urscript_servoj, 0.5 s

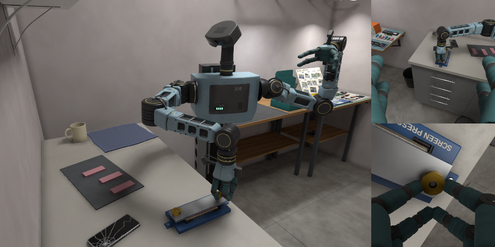R joints 88 34 -93 85 -91 85 95, 531 -148 921, 0 0 -100, -72 70 0, 19, tips 18 -18 130, 19 18 131, -19 5 126, -19 -6 126. L joints 22 64 56 121 -50 95 -88, 292 302 1329, 55 -78 -29, -81 -58 4, 112, tips 19 66 131, 19 -66 131, -19 -66 131, -19 66 131. Torso joints 691. Base. Camera 1183 -395 1440, -92 16 -35, 17 98 -1
servoj([1.5314, 0.5998, -1.6260, 1.4772, -1.5962, 1.4822, 1.6515]) # right
rq_move(211) # right
set_thumb([0.018, -0.018, 0.130]) # right
set_index([0.019, 0.018, 0.131]) # right
set_middle([-0.019, 0.005, 0.126]) # right
set_ring([-0.019, -0.006, 0.126]) # right
servoj([0.3865, 1.1239, 0.9721, 2.1151, -0.8706, 1.6663, -1.5409]) # left
rq_move(0) # left
set_thumb([0.019, 0.066, 0.131]) # left
set_index([0.019, -0.066, 0.131]) # left
set_middle([-0.019, -0.066, 0.131]) # left
set_ring([-0.019, 0.066, 0.131]) # left
set_torso([0.691])
set_base([0.000, 0.000, 0.0000])

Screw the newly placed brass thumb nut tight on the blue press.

servoj([1.5382, 0.6397, -1.6363, 1.4720, -1.5901, 1.4826, 2.7444]) # right
rq_move(246) # right
set_thumb([0.019, 0.003, 0.121]) # right
set_index([0.018, -0.015, 0.113]) # right
set_middle([-0.019, -0.013, 0.115]) # right
set_ring([-0.019, 0.011, 0.116]) # right
servoj([0.3863, 1.1161, 0.9803, 2.1179, -0.8698, 1.6741, -1.5386]) # left
set_torso([0.692])
set_base([0.000, 0.000, -0.0003])
